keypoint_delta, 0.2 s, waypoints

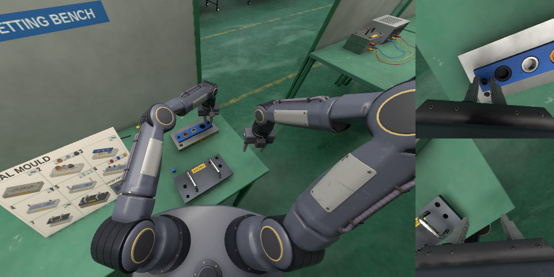R 199 580 357, 0 100 0, 100 0 0, 64. L 2 673 598, 0 100 0, -99 0 -11, 21. Base. Head 0 54. Camera 731, 0 81 58, 100 0 0

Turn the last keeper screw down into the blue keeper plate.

R500500500500500500500500500 L501500500500499496499499503 B500500500 E499499
